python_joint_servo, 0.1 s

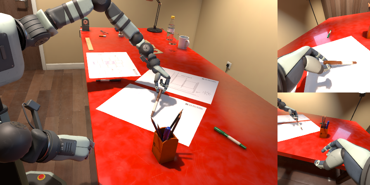R joints 114 31 47 91 5 -26 -28, 536 -29 118, -38 52 -77, 84 54 -5, 19, tips 13 17 104, 12 61 105, 6 36 62, -8 34 56. L joints 134 45 -19 83 -28 -14 -8, 558 451 76, 16 -48 -86, -95 -31 0, 3, tips 14 -28 105, 13 -50 105, 6 -37 56, -8 -35 49. Torso joints 784. Camera 845 -316 525, -40 77 -50, 87 50 7
right.servo_j([1.993, 0.549, 0.816, 1.584, 0.090, -0.450, -0.493])
right.gripper.move(0.019)
right.move_thumb(0.013, 0.017, 0.104)
right.move_index(0.012, 0.061, 0.105)
right.move_middle(0.006, 0.036, 0.062)
right.move_ring(-0.008, 0.034, 0.056)
left.servo_j([2.341, 0.785, -0.324, 1.441, -0.492, -0.238, -0.136])
left.gripper.move(0.003)
left.move_thumb(0.014, -0.028, 0.105)
left.move_index(0.013, -0.050, 0.105)
left.move_middle(0.006, -0.037, 0.056)
left.move_ring(-0.008, -0.035, 0.049)
torso.move(0.784)

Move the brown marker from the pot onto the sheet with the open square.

right.servo_j([1.992, 0.551, 0.816, 1.583, 0.089, -0.453, -0.495])
right.move_middle(0.006, 0.037, 0.062)
right.move_ring(-0.008, 0.034, 0.055)
left.servo_j([2.182, 0.937, -0.198, 1.298, -0.607, -0.317, -0.115])
left.gripper.move(0.000)
left.move_thumb(0.014, -0.034, 0.103)
left.move_index(0.014, -0.045, 0.104)
